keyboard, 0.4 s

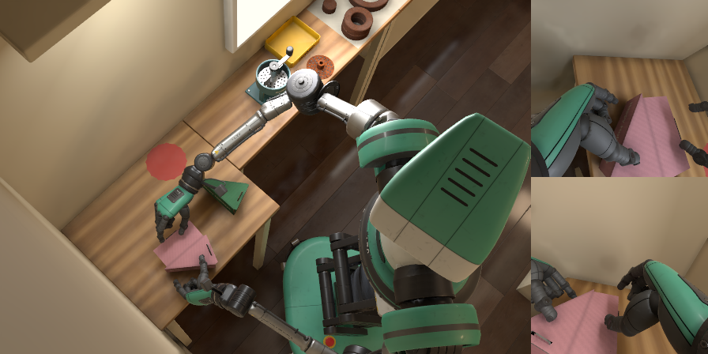R -191 1526 412, -10 80 -59, -76 -44 -47, 30, tips 15 16 124, 16 78 125, 6 44 74, -10 40 66, -21 39 60. L -144 1584 324, -34 49 80, 69 -45 57, 61, tips 15 5 124, 15 -99 125, 6 -43 74, -10 -40 66, -22 -39 59. Base. Camera 1635, 4 93 36, 100 -4 0

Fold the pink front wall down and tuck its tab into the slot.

R> a12 f28 s4 q1 l2 x1 L> f1 s1 x3 thumb 0 -1 1
